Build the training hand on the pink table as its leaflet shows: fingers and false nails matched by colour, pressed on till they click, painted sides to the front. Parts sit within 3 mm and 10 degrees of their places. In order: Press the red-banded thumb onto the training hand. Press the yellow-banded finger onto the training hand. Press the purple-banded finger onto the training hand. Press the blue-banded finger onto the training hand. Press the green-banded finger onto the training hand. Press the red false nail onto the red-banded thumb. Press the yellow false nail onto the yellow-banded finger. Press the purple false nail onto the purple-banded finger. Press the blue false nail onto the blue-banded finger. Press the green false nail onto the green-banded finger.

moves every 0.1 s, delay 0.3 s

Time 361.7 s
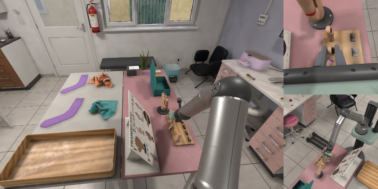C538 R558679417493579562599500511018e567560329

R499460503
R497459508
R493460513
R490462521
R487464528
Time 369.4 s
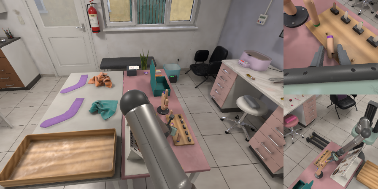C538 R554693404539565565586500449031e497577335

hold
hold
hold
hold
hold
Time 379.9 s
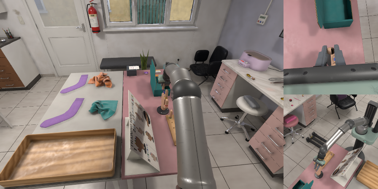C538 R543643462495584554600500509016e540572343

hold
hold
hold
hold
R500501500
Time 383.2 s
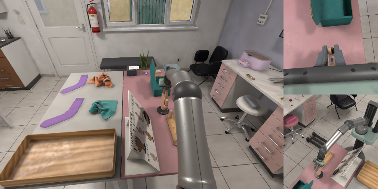C538 R544650462495584554600500509016e541574344

R500510501
hold
R500511501
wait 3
R500513500
R500514500
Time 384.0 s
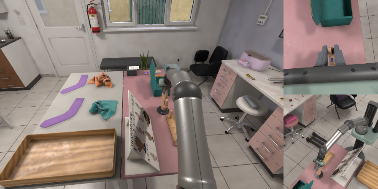C538 R544651462495583555600500509016e542574344

R500516500
R499518500
hold
R499517500
R500515500
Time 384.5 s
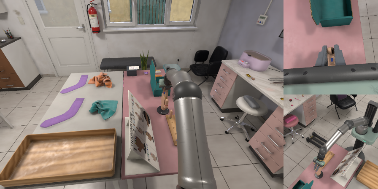C538 R544651462495583555600500509016e542574344

R500512500
R500510500
R499507500
R499505500
R500502500
R500500500
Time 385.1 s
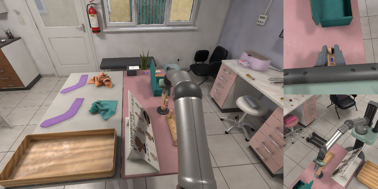C538 R544651462495583556600500509016e542574344

R500497500
R500496500499500501500
hold
hold
R500500500500500500500
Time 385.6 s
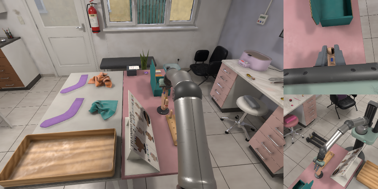C538 R544651461495584554600500510016e542574343

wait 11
R500500500500500500513
hold
hold
hold
R500499500
R500489500
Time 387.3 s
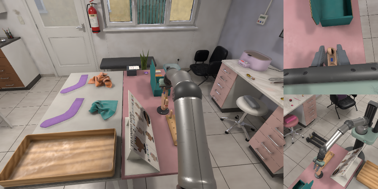C538 R544651462495584554600500510029e542574344

R500476500500500501500
R500466499
R500461497500500500500
R502464487501500500500
R505471476502500500500
R508489464502500500500
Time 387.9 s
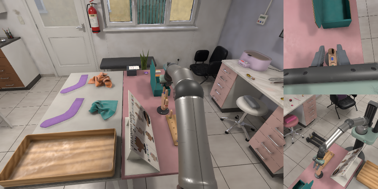C538 R544641462494584554600501510029e542571342

R508509457502500500500
R508520454503500500500
R509523454503500500500
R509525455502500501500
R509525455502499501506
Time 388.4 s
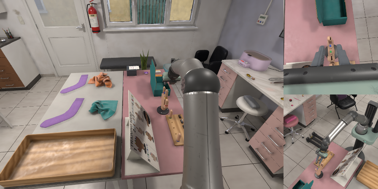C538 R547632446494582557600500509029e544553328

R509524454503499500500
R509524454503500500500
R509525455502500501500
R510525455502500501500
R510524455503500500500
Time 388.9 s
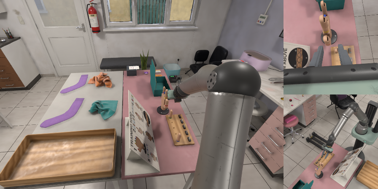C538 R553645421494578562599500510035e555542314

R508524455503499500500
R508524455503499501500
R509524455503500501500
R508523458503500500500
R507522463502500500500
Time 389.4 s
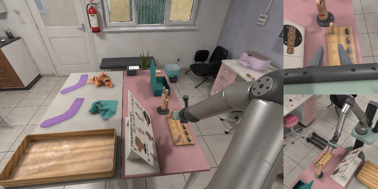C538 R558658395493574567599500510035e575542303

R505520475501500501500
R503518488
R500512496500500500500
hold
R500500499
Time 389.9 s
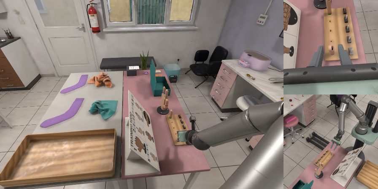C538 R562670375493571570599500510035e591549298

hold
R501500501
R500505504e505507504
R499510506
R498514509
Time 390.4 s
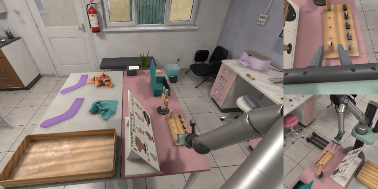C538 R562673373493571570599500510035e593552299

R498515511
R499513511
R500509508
R499504505
R499502502
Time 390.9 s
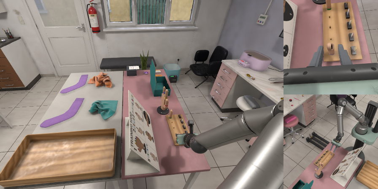C538 R562678377493571570599500510035e595558305

R500501501
hold
hold
R500500500500500500465
hold
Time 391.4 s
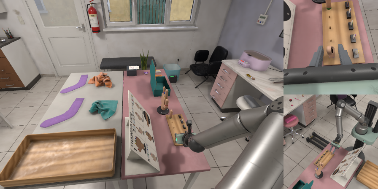C538 R561682380493571570599500510035e595560308

hold
hold
R500499500
R500491500
R500481501
R499475512
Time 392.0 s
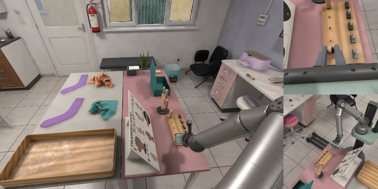C538 R561682380493571570599500510017e595560308

R499474527
R499474539
R499474545
R499474547
R499474547
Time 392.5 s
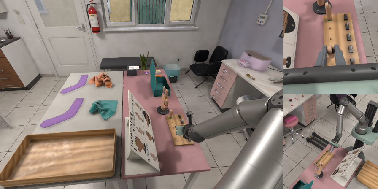C538 R561670388493571570599500510017e589552305

R498474547
R499474547
R499474548
R499474547
R498475547
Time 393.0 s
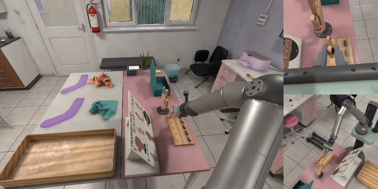C538 R560656415492571570599500510017e576548311

R498475547
R495477546
R490479544501500500500
R480487535
R472497524
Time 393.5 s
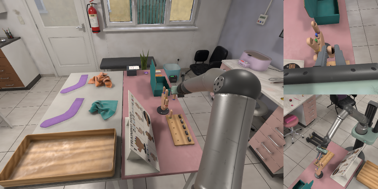C538 R559643439492571570599500510017e563551322

R472502515
R479504508500500500500
R489503502
R496501500
hold
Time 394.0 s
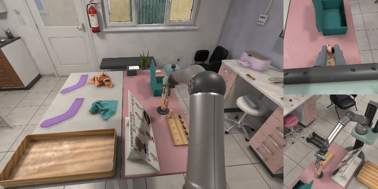C538 R548638455492571570599500510017e550558332

hold
hold
R501502500
R501503500
R501505500
R500506500
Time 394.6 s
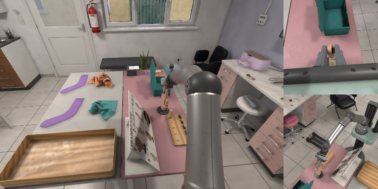C538 R545638456492571570599501510018e548558333

R500506500
R500505500
R499505500
R499506500
R500506500
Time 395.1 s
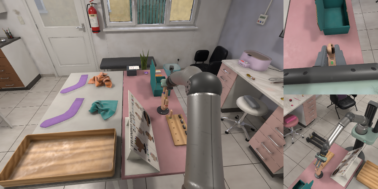C538 R545641456492571570599500510018e548560334

R500505500
R500505500
R500507500
R500510500
R500512500
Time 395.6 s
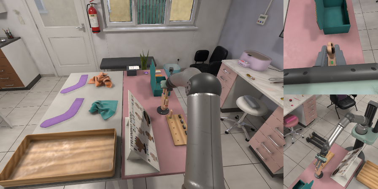C538 R545644456492570571599500510018e549561335

R500515500
R500516500
R500517500
hold
R500515500
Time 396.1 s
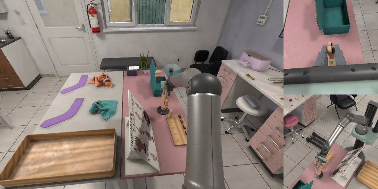C538 R545644457492569572599500510018e549561335

R500512500
R500510500
R500507500
R500505500
R501502500
R501500500
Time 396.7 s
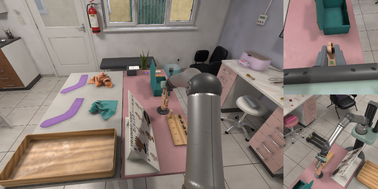C538 R545644456493569572599500510018e549561335

R501498500
R501497500
hold
hold
R500500500500500500500
hold
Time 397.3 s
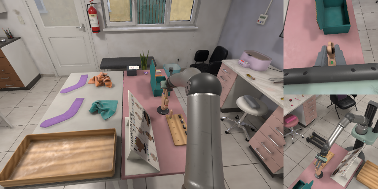C538 R545644456492570571599500511018e549561334

hold
hold
R500500500500500500512
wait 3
R500499500
R500490499500500501500
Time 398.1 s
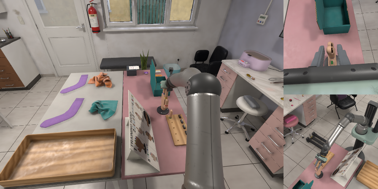C538 R545644456493570571599500511030e549561334

R501480499499500501500
R503471494
R504469488498500500500
R509481475496500499500
R513499464494500499500
R516513459493500499500
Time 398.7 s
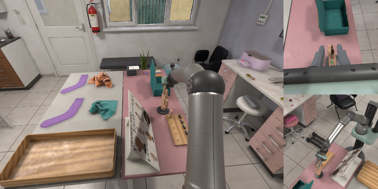C538 R546634454492571570599501511030e548557331

R515522459493500499503
R513528464494500499500
R511531469495500500500
R508534477496500500500
R506535484497500499500
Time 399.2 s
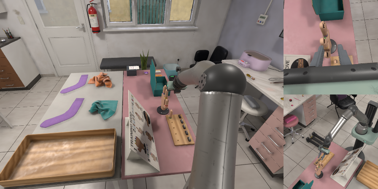C538 R552636436493578562599500511033e551547321

R503535491
R502533495499500500500
R502533498
R500531500
R499525500
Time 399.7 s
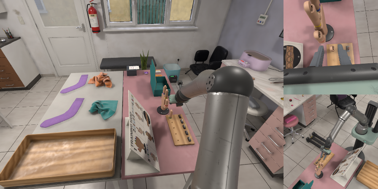C538 R557657425494582557599500511033e557549322

R500518500
R500510500
hold
hold
R500506502
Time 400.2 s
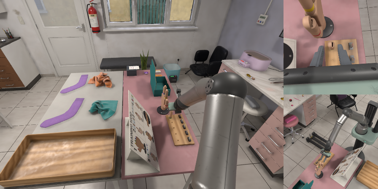C538 R557670424494582557599500511033e561556328

R500512504
R499516507
R499517508
R499514508
R500510506
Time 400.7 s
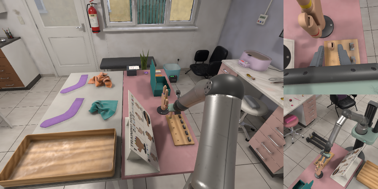C538 R557674426494582557599500511033e562559330

R500505504
hold
hold
R500500500500500500467
hold
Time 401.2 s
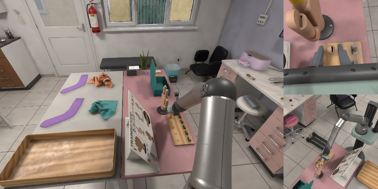C538 R556680429494582557599500511033e562565334

hold
hold
R500498500
R500490500
R500479501
R503468507
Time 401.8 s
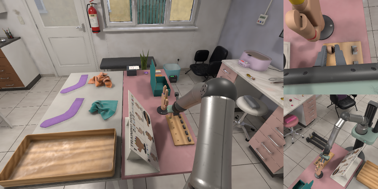C538 R556680429494582557599500511018e562565335

R506460514
R507455520
R508453523
R509452525
R508453525
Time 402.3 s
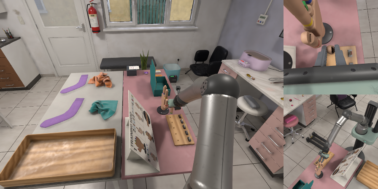C538 R558666432494582557599500511018e559559331

R498459524
R488467522
R483481516
R483493510
R490499504
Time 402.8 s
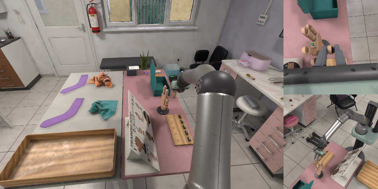C538 R561643444494582557599500511018e554556330

hold
R500500500
hold
hold
hold
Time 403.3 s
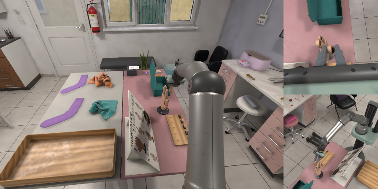C538 R554636450494582557599500511018e549557332

R491500499
R483501498
R480501497
R484501498
R491501499
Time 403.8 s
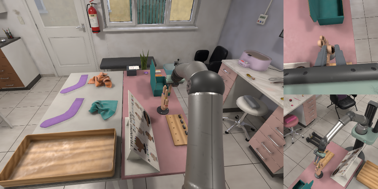C538 R552636450494582557599500511018e548557332

R497500500
hold
hold
hold
R499501500
